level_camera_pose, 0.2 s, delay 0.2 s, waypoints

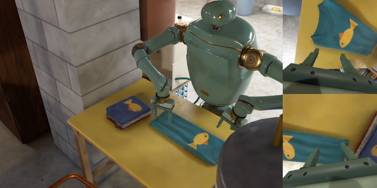R 75 1002 1202, 0 100 0, -91 0 41, 68. L 377 998 1091, -23 94 25, -75 -34 57, 70. Base. Camera 1098, -2 58 82, 100 3 0
R519750550500600500409500541068 L594749523477594525425466557070 B500500500

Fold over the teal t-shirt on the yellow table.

R519751551 L578750539479591536425462553070
